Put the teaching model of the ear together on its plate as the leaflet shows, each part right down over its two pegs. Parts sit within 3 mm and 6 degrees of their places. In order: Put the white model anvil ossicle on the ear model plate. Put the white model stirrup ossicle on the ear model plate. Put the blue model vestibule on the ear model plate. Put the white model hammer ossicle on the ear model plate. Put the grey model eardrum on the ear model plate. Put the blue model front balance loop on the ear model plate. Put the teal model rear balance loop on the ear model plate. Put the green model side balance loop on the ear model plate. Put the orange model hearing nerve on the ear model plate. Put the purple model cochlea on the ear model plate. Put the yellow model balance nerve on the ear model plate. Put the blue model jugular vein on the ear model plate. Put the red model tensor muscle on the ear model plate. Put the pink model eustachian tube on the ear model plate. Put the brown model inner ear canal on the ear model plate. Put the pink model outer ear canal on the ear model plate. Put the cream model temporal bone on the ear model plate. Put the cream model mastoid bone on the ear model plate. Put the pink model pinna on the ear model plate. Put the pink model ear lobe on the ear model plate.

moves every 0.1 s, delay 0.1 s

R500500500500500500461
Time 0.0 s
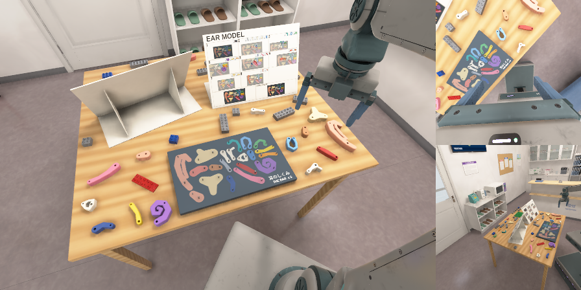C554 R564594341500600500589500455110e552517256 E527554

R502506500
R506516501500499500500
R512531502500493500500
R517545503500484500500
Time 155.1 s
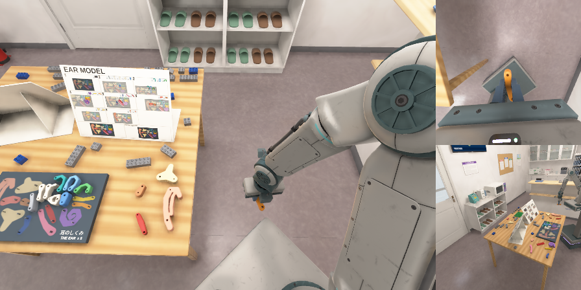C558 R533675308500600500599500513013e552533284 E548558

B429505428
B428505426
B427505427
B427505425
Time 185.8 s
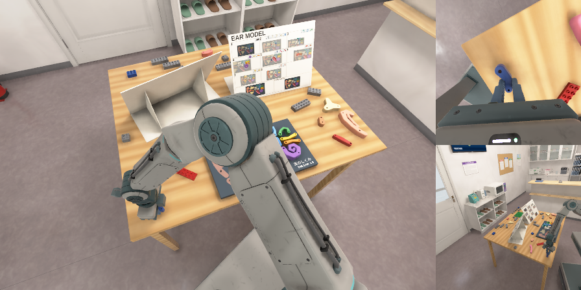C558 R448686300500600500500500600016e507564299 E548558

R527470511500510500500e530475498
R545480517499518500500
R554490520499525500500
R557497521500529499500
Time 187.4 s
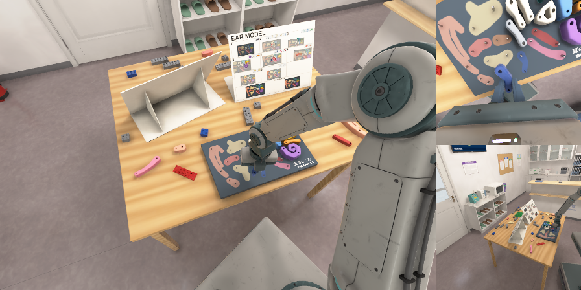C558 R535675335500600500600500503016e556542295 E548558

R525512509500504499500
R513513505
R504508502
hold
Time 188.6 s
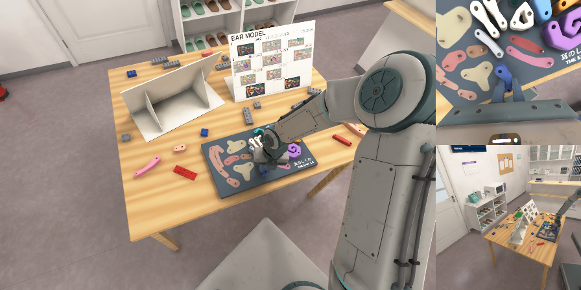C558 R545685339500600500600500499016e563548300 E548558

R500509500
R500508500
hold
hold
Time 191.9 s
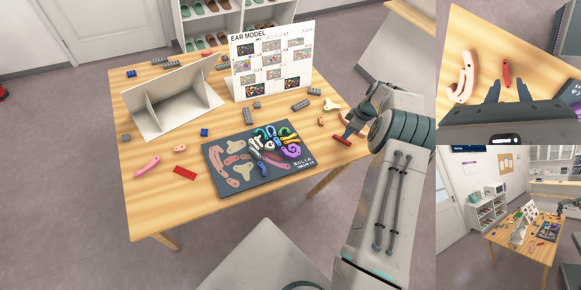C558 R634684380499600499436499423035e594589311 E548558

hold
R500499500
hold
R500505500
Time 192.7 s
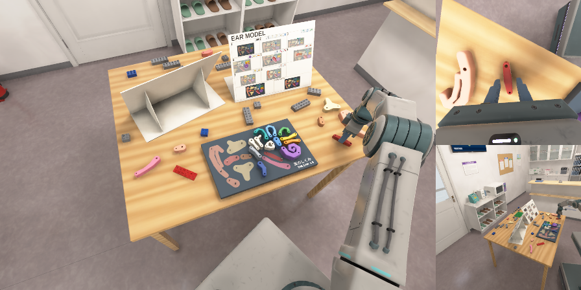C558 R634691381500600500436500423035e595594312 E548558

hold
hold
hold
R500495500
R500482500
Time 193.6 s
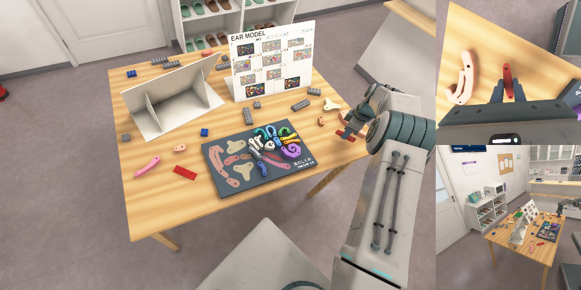C558 R633683381500600500436500423019e593587312 E548558

R446486485500496500500
R440494483500496500500
R439498482499496500500
R439500482499495500500e471472493
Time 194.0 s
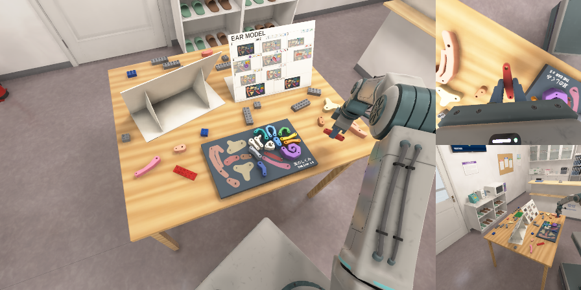C558 R612676374500600501440501420019e581567309 E548558

R439500483500495501500
R440500483500495501500
R439499483500495500500
R439499484499496500500
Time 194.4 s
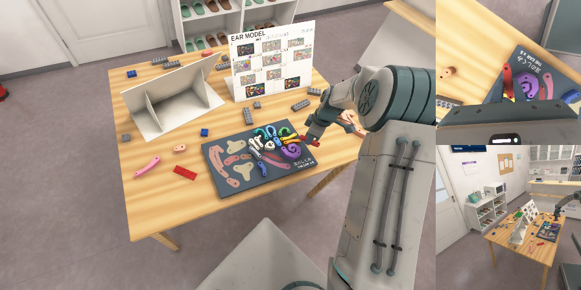C558 R586676366500600500446500416019e568556306 E548558

R444501485499497500500
R451506486500498500500
R464510490
R479513494500499501500
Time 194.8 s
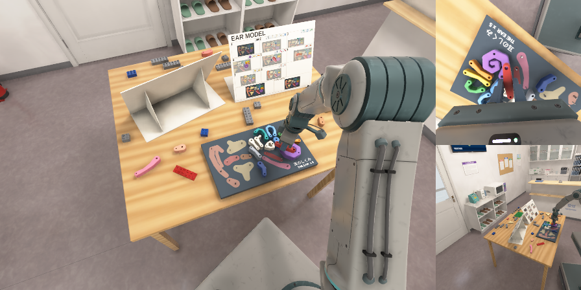C558 R562677359500600500450500413019e554551303 E548558

R492512497
R498506499
hold
hold
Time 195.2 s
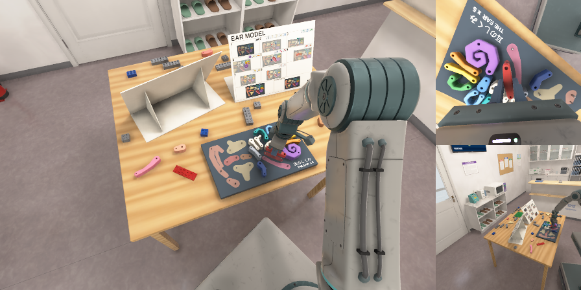C558 R556681357500600500451500413019e552553305 E548558

hold
R500501500500500499500
R500504500
R500510500
R501514500
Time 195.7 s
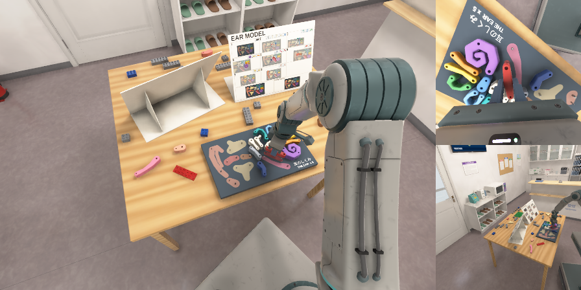C558 R556682358500600500451500413019e551553305 E548558

R501513500
R500510500
R500509499
R500508499
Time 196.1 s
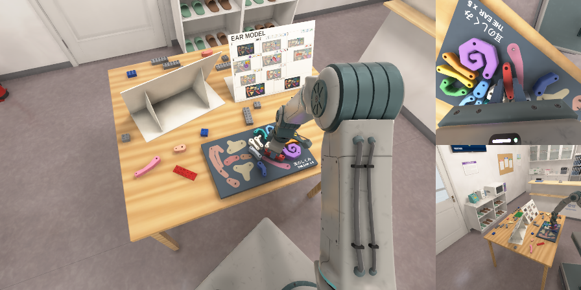C558 R556687358500600500451500413019e551557308 E548558

hold
R500501500
hold
hold
R500501500499500500510
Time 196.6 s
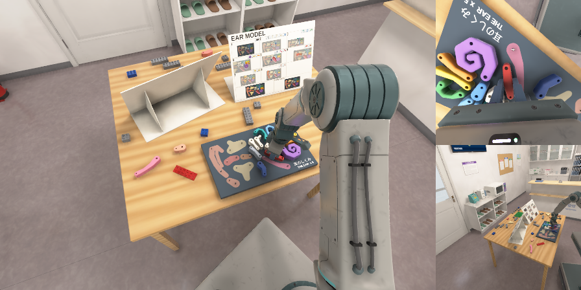C558 R556689358500600500451500413019e551558309 E548558

R500501500499500500509
hold
hold
R500494500
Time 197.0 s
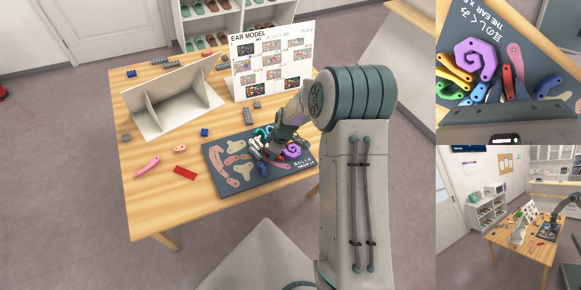C558 R556690358500600499451499413028e551559309 E548558

R500483500501500500500
R493474499501499500500
R481471499500498500500
R464477500500493500512
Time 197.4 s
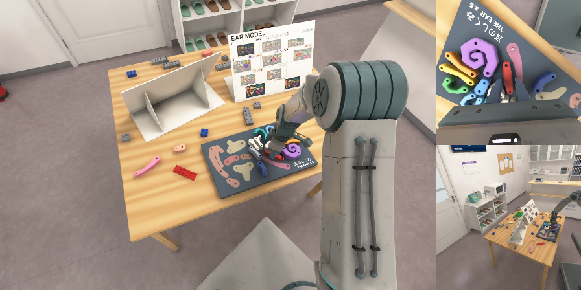C558 R555683358500600500452500412028e550554306 E548558

R447488499500486500500
R436496498500479500500
R433500499500474500500e474503498
R434500499500470500500
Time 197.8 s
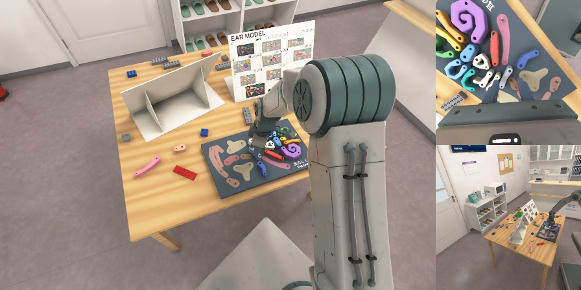C558 R534677357500600500470500405040e539550302 E548558

R434500498500469500500
R433500498500469500500
R433500498499470501500
R435500498499470501500
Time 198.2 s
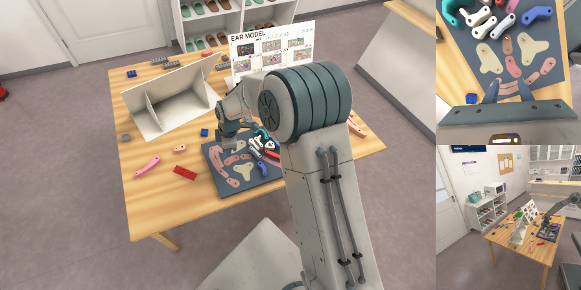C558 R505677356501600500515500401040e528553301 E548558

R435500499500470501500
R434501498500469500500
R434501498500469500500
R433500498500471501500
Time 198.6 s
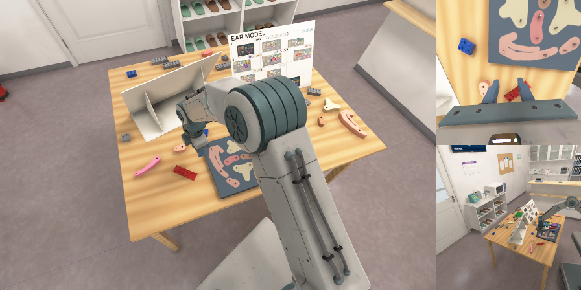C558 R476677354500600500557499418040e517561302 E548558

R434500498500473501500
R439504498500478500500
R446510499500486500500
R461515499501493501500
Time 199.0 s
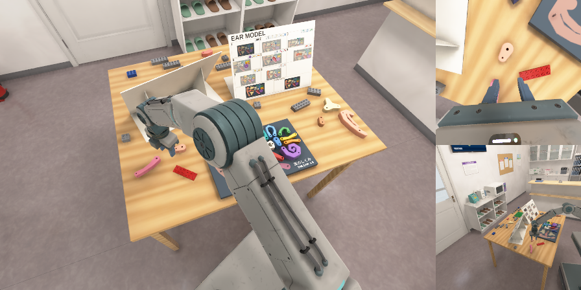C558 R448678353501600499585499447040e503574302 E548558

R480517499
R493513500
R498507501500500500500
hold
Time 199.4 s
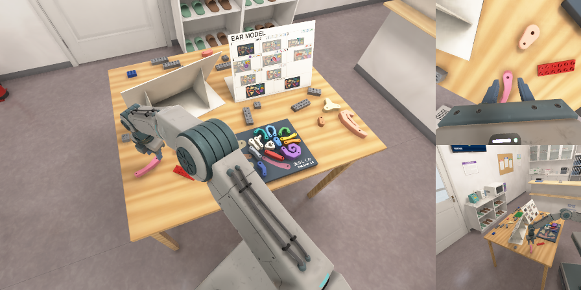C558 R437684352500600500588500452040e496585302 E548558

hold
hold
hold
R500510499
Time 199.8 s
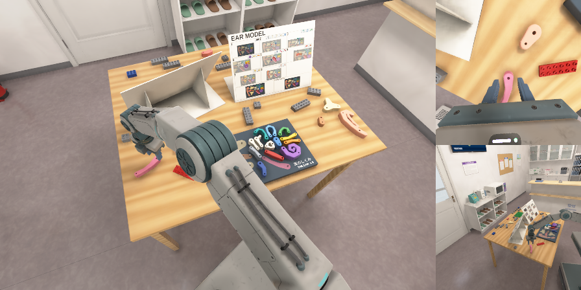C558 R437685353500600500588500453040e496586302 E548558

R500519498500501500500
R500521499
R500516499500500501474
R500509499
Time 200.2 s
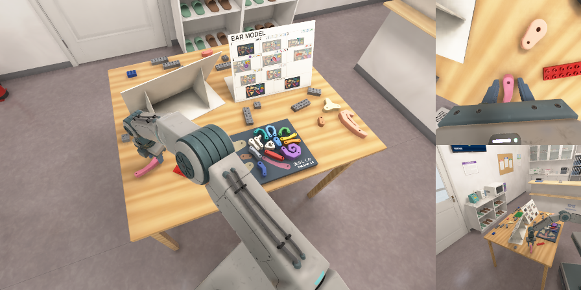C558 R437692352500600500588500452038e495590302 E548558

R500503500500500500500
hold
R500500500
R501490499
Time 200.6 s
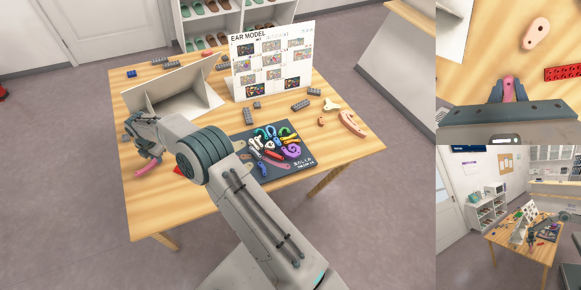C558 R437693352500600500588500452025e495591302 E548558

R501477499
R504465500500501500500
R512462499500502500500
R531470498500505500500
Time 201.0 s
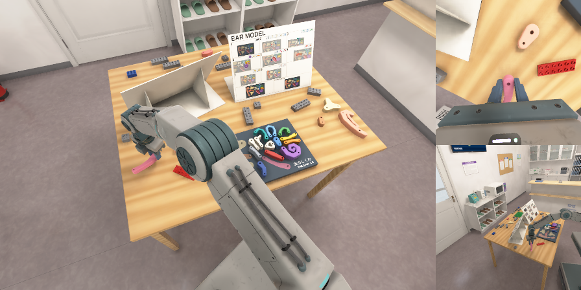C558 R438682352500600500587500451025e497584301 E548558

R549480497500509500500e533457501
R559490496499513500500
R561496496499516500500
R561499496500518500500
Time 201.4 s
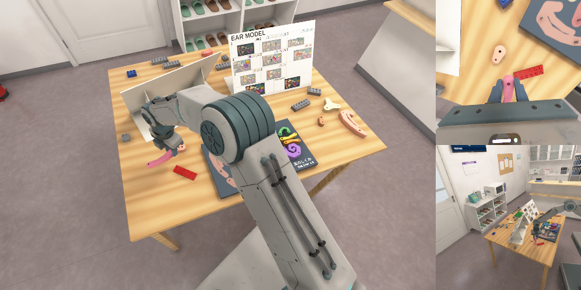C558 R459675351500600500579500439025e509566301 E548558

R561499496500518500500
R562499496500518499500
R561500496499519499500
R561500496499519500500
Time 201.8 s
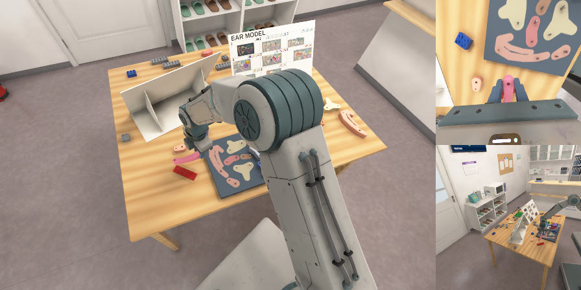C558 R486675350500600500559500419025e521555300 E548558

R562500496500519500500
R561499495500518500500
R561499496500518500500
R561500496500519500500
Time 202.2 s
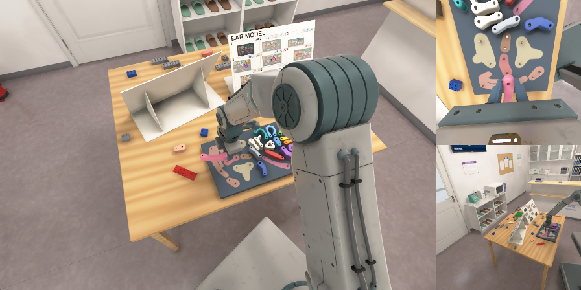C558 R512675349500600500534500406025e533548298 E548558

R561500496500519499500
R560500495500518499500
R561499496500518500500
R561499496500516500500
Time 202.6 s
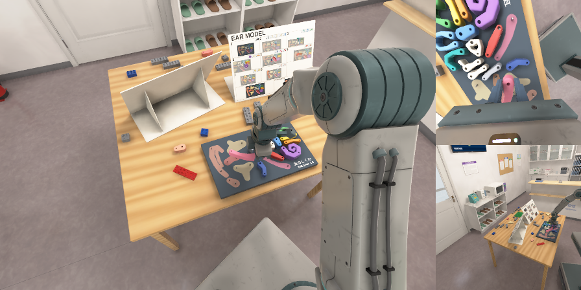C558 R539675347500600500507500400025e545544297 E548558

R560500496500513500500
R552504496500508500500
R543508496500504500500
R528512498
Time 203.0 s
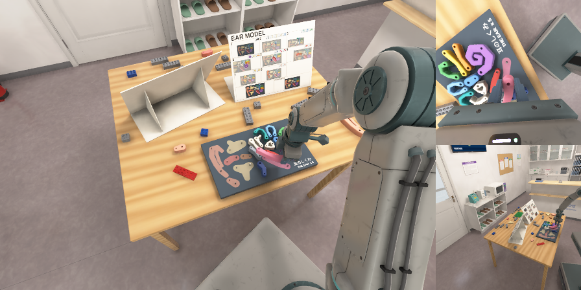C558 R563676346500600500490500400025e558544297 E548558

R514513499
R505508500
hold
R500500500500501500500
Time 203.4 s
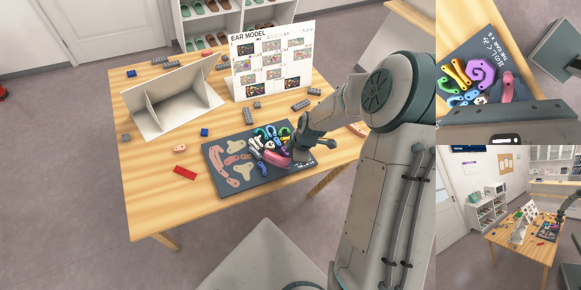C558 R569680346500600500490500401025e563547299 E548558

hold
hold
R500501500500499499500
R500504501
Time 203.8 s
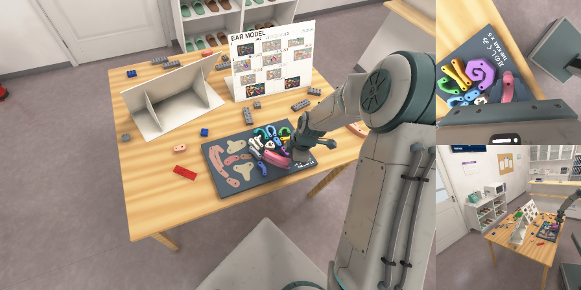C558 R569680346500600500489500401025e563547299 E548558

R500508501500499499500
R501511500e503507506
R500511500e504508506
R500510500
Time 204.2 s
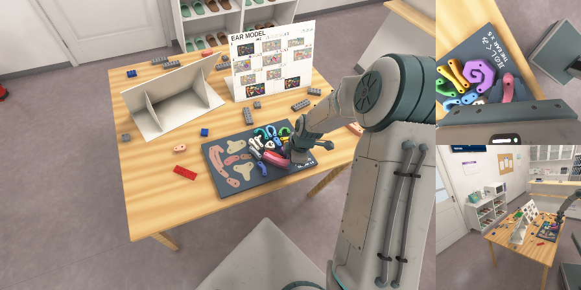C558 R569684346501600500490500400025e563549301 E548558

R500509500
R500508499
hold
hold
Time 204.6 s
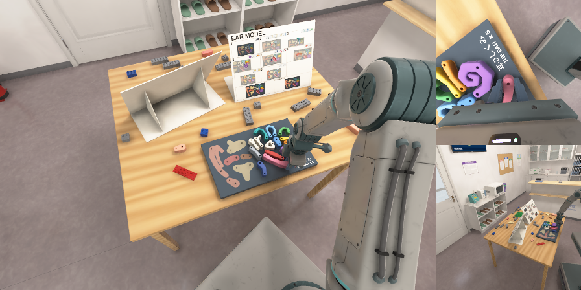C558 R569688346501600500490500400025e563552303 E548558

R500501500500500500510
R500501500500500500509
R500498500
R500488500
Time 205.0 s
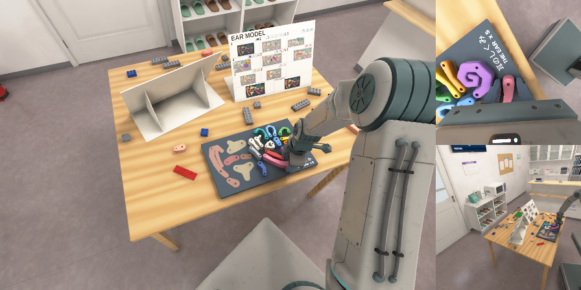C558 R569688346501600500490500401034e563552304 E548558

R502479501
R509475509500497500500
R518477520500491499507
R529486532500478498500
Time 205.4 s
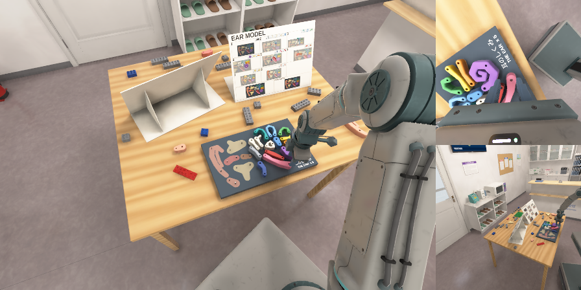C558 R571679349502600500494500400034e564548300 E548558

R535495539500466497500
R538500541500460496500
R537500540502458495500
R535500540503458496500
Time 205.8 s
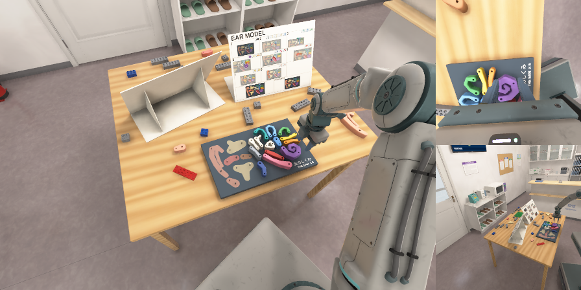C558 R586677366506600503543500410041e573554303 E548558

R534500540503458497500
R535501540504458497500
R534501540505458498500
R533501541505457498500
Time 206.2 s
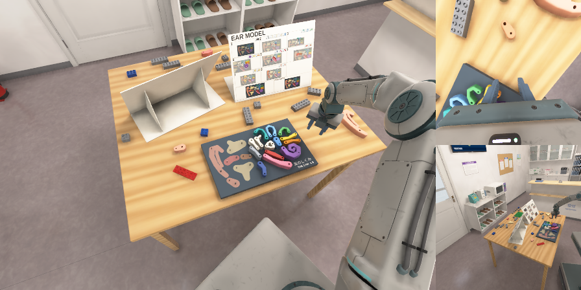C558 R601677383506599512588500452041e587565305 E548558

R533502541505459499500
R530507537504468500500
R526514531503479500500
R515518519502489499500
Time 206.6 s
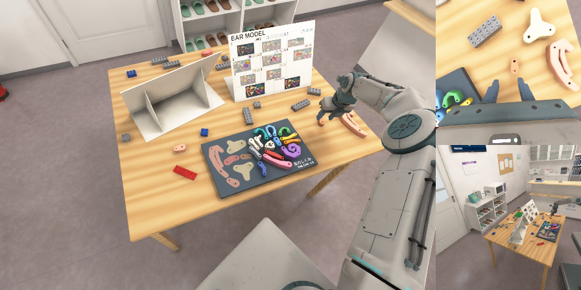C558 R615679400499598519600501503041e599585308 E548558

R506517509
R502509503
hold
hold
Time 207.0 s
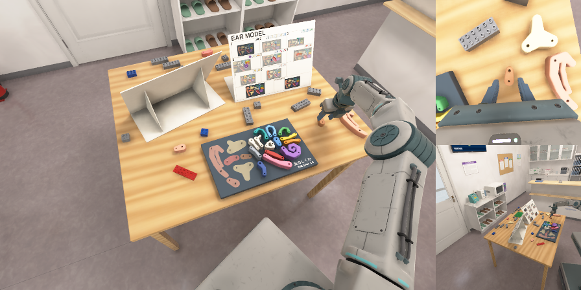C558 R618684404498598520600500510041e599598311 E548558

hold
hold
R500510501
R500519502500501500500
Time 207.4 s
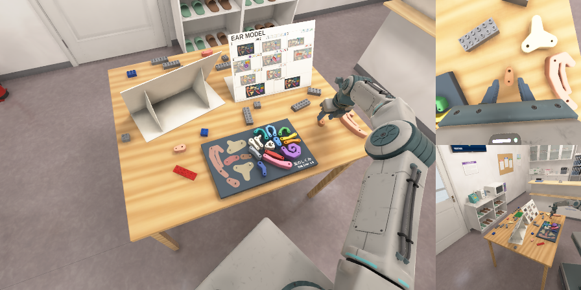C558 R618684404498598521600500509041e599598311 E548558

R500521502
R500515501500500500474
R500508499
hold
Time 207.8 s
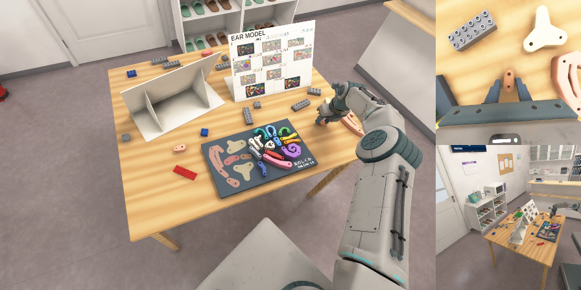C558 R618692404498598520600500509025e598604312 E548558

hold
R500499500
R500489500
R499476500
R496465498500502500500
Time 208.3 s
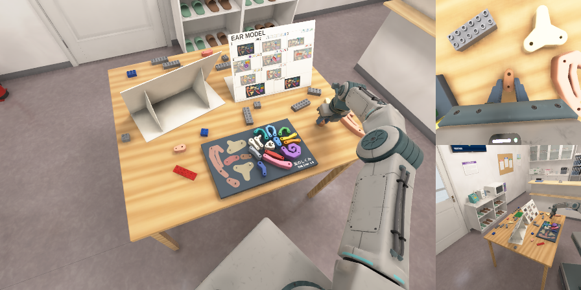C558 R618691404498598520600500509025e598603312 E548558

R490464495500504501500
R474471487500509501500e498451489
R458481479500515500500e489444489
R450490474500522500500
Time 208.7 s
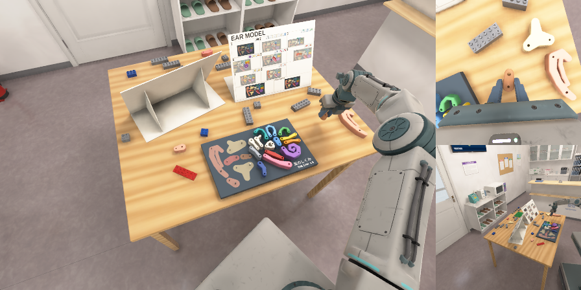C558 R612677402499598521600500502025e598587309 E548558

R448496473499526500500
R447500472499528500500
R447500472500529500500
R447499473500529500500
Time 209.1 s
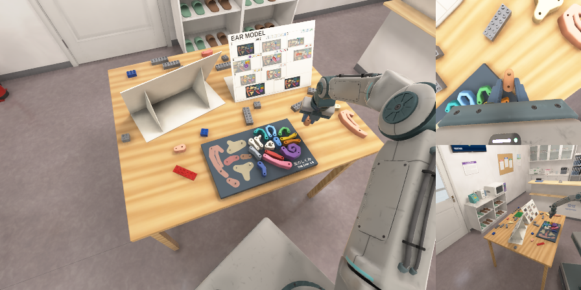C558 R590675390507598520594500466025e584566307 E548558

R448499473499528500500
R447499473499528500500
R447499473500529500500
R447499473500529500500
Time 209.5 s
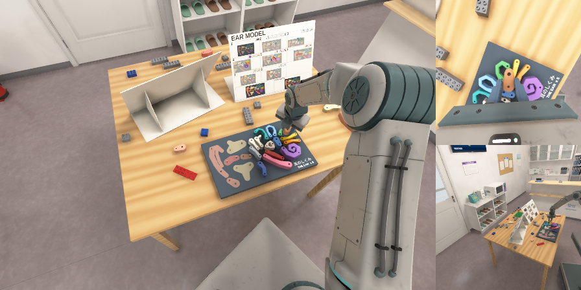C558 R567674378514598515572500430025e561556306 E548558

R447500472500528500500
R447500472500526500500e457494491
R448500474500522500500
R455504477499515500500
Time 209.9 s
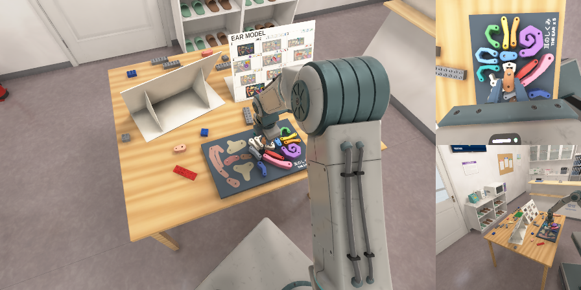C558 R544674365519598508537500407025e539551303 E548558

R463508481499509500500
R476512489500504500500
R488513494
R496509498
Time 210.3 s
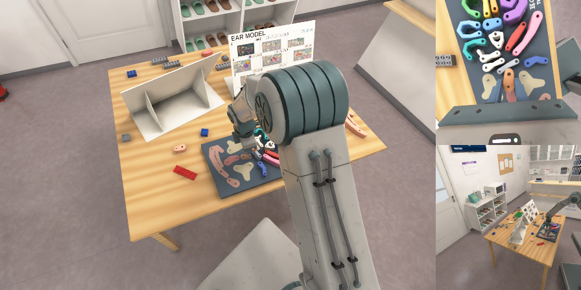C558 R528678357520598504522500402025e527552300 E548558

hold
hold
hold
R500501499
R500504499500499501500
